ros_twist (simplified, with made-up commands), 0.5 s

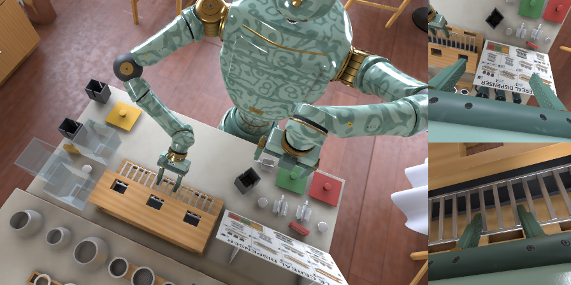R 524 -203 60, 70 0 -71, 0 -100 0, 59. L 462 111 468, 0 0 -100, 0 100 0, 110. Base. Camera 792 16 1153, -42 -10 -90, -38 92 7

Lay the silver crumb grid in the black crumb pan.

right_twist: {linear: {x: 0.103, y: -0.001, z: -0.012}, angular: {x: 0.00, y: 0.00, z: 0.00}}
right_gripper: {position: 0.049}
left_twist: {linear: {x: 0.000, y: 0.000, z: 0.000}, angular: {x: 0.00, y: 0.00, z: 0.00}}
left_gripper: {position: 0.110}
cmd_vel: {linear: {x: 0.000, y: 0.000}, angular: {z: 0.000}}
